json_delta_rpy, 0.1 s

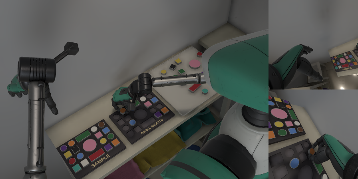R 556 -55 31, 1 0 -100, 93 37 1, 12, tips 15 28 124, 16 64 125, 7 45 63, -10 42 56, -22 42 51. L 499 262 470, 0 0 -100, -100 0 0, 96, tips 15 12 123, 21 -106 124, 4 -106 125, -13 -107 122, -28 -104 102. Base. Camera -58 442 1096, 47 -44 -77, -74 -67 -7

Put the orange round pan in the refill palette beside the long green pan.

{"right": {"position": {"x": -0.3, "y": -0.2, "z": -0.9}, "grip": 0.00}}
